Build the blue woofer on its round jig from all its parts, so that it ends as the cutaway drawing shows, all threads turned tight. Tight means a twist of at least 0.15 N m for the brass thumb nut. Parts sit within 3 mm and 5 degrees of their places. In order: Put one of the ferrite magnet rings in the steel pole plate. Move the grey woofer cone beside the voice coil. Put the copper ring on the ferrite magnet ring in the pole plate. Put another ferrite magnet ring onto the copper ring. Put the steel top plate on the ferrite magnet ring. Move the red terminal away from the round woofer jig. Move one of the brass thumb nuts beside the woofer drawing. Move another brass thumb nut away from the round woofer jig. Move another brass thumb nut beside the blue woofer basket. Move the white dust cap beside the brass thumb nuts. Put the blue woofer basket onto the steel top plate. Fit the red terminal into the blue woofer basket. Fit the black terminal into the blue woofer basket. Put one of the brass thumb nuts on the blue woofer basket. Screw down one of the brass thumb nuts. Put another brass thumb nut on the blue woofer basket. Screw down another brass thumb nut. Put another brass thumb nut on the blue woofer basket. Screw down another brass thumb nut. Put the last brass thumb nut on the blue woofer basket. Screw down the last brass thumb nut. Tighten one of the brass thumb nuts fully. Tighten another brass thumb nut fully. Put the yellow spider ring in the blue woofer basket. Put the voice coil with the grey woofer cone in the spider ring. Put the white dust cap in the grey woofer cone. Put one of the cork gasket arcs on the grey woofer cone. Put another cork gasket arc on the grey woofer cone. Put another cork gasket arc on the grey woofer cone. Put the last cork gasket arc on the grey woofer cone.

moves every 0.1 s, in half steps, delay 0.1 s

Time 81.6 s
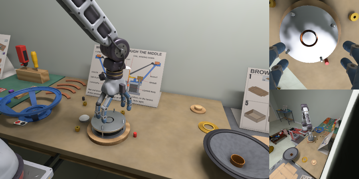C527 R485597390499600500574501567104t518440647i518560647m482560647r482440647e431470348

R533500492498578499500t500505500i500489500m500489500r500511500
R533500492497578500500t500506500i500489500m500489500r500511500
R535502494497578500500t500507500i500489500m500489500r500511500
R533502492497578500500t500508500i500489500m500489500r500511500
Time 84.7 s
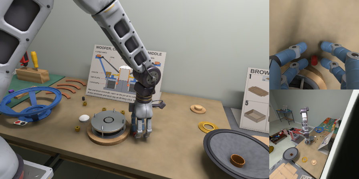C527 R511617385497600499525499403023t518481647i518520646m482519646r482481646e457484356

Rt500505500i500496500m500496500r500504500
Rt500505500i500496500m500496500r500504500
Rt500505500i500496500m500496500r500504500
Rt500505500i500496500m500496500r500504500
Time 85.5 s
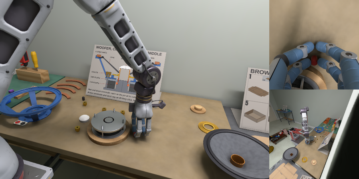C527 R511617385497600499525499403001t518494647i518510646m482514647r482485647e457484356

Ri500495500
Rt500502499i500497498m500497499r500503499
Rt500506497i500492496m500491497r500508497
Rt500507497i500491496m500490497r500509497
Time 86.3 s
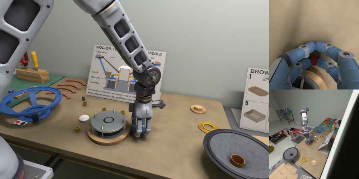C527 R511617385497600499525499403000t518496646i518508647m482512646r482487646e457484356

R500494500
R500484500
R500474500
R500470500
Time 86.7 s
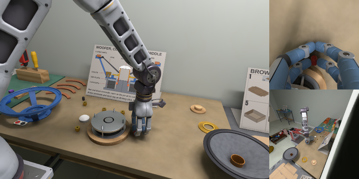C527 R511615385497600499525499403000t518496646i518508647m482512646r482487646e457484355

R500476500
R500488500
hold
hold
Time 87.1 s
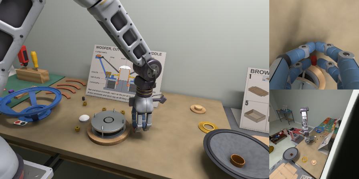C527 R511611385497600499525499403000t518496646i518508647m482512646r482487646e454482354

hold
R515504496
R534506491
R556510485501500498500
R568512483
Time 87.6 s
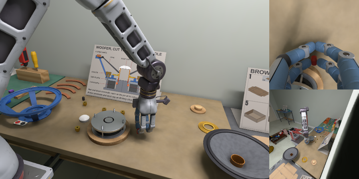C527 R516612383497600499525499403000t518496646i518508647m482512646r482487646e456483354

R555516486501500498500
R533518492
R512518497
R504520498
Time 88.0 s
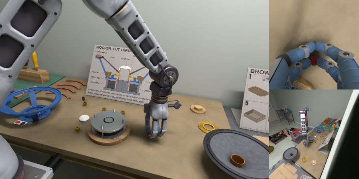C527 R525615381498600499525500403000t518496646i518508647m482512646r482487646e464488353

R500512500
hold
hold
hold
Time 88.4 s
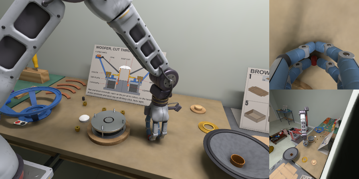C527 R526617381498600499525500403000t518496646i518508647m482512646r482487646e465489354

Ri500492496m500493497
Rt500499499i500498498m500497499r500503499
Rt500487500i500509500m500506500r500495500
Rt500480500i500516500m500512500r500489500
Ri500516501m500512501r500489501
Rt500491500
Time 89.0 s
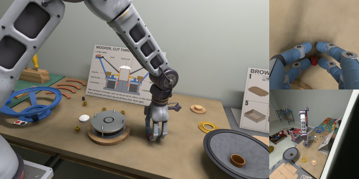C527 R525617381498600499525500403015t518484646i518515646m482517646r482482646e465489354

Rm500503500r500497500
hold
R500498500
R499482502500498500500
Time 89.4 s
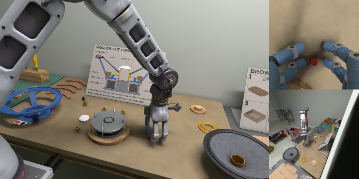C527 R525617381498600499525500403033t518475646i518525647m482525647r482475647e465489354

R498466503500490500500
R489462514503466500500
R482470527503442500500
R478478533500426500500
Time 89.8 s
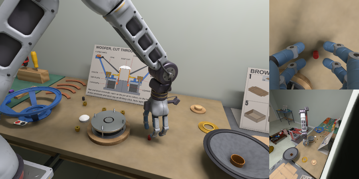C527 R524611383498600500541501409033t518475646i518525647m482525646r482475646e462486353

R476486535500420500500
R474490535502418501500
R474490535502418501500
R475492536503418500500
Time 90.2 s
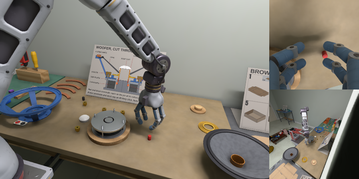C527 R519608390498600499584501445033t518475646i518525647m482525646r482475646e457484356

R475492536503418500500
R474492535502418501500
R472490537502418501500
R475490536502418501500
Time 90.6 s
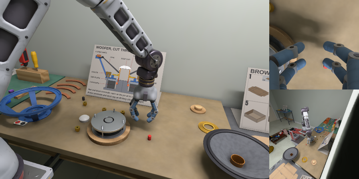C527 R513606398499600499600501502033t518475646i518525647m482525646r482475646e454483358

R475492536503418500500
R475494536501418498500
R474494535500418500500
R474496535500418500500
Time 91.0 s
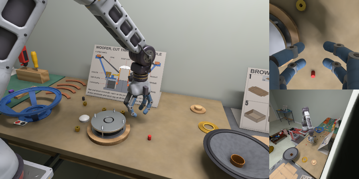C527 R508605405500600499582501557033t518475646i518525647m482525646r482475646e450482361

R475496536502420501500
R474498538502418501500
R475504536502418501500
R474508535501418498500
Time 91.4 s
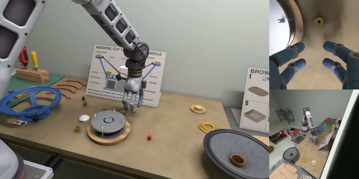C527 R502604413499600499536501593033t518475646i518525647m482525646r482475646e448482364

R474512535501418498500
R474516535500418500500
R478522533500424500500
R482528524502444501500
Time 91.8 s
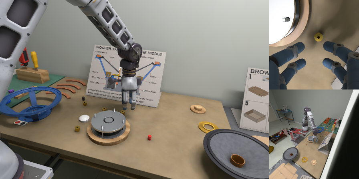C527 R497607420500600499478501598033t518475646i518525647m482525646r482475646e446483369

R489530514502468501500
R496520505500488500500
hold
R500500500500500500500
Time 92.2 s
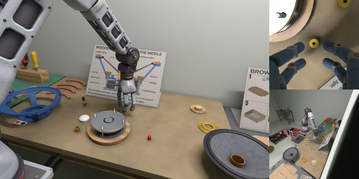C527 R495612423500600500458501591033t518475646i518525647m482525646r482475646e447486372

R500500500
R500502500
R502514501
R502526501
R502530501
R502524501502500501500
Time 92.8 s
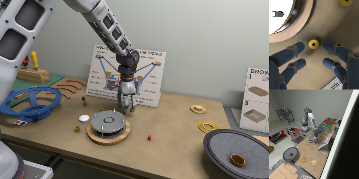C527 R495614423500600500458500591033t518475646i518525647m482525646r482475646e448487374

R502514501
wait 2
Rt500501500i500498500m500499500r500501500
Rt500505500i500495500m500495500r500505500
Ri500495500
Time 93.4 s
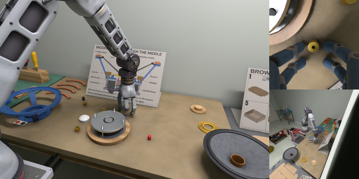C527 R495618423499600500458500591033t518476646i518525647m482525646r482475646e450488375

Rt500505500i500495500m500495500r500505500
Rt500505500i500494500m500495500r500505500
Rt500505500i500495500m500495500r500505500
Rt500505500i500494500m500495500r500505500
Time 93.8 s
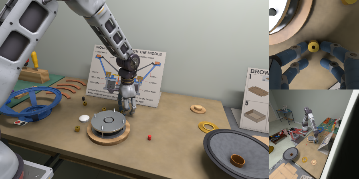C527 R495618423499600500458500591020t518482646i518518647m482519647r482481646e450488375

Rt500499500i500499499m500495500r500505500
Rm500495500r500505500
Rm500495500r500505500
Rm500495500r500505500
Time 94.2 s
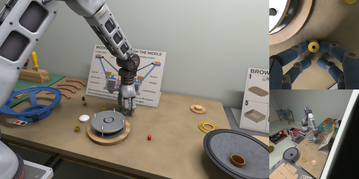C527 R495617423499600500458500591019t518482647i518517647m482513647r482487647e450488375

Rm500495500r500505500
Rm500495500r500505500
Rt500502499m500499499r500501499
Rt500506498i500493498m500494497r500506497
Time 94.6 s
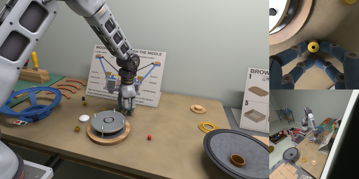C527 R495618423499600500458500591019t518482647i518517646m482507647r482493647e450488375

Rt500510496i500486495m500488493r500512493
Rt500511495i500483493m500485492r500515492
Rt500511496m500486493r500514493
hold
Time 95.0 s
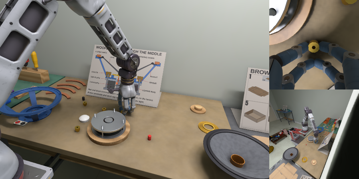C527 R495618423500600500458500591015t518484646i518516646m482506645r482494645e450488375

R500498500
R500490500
R500480500
R500472500
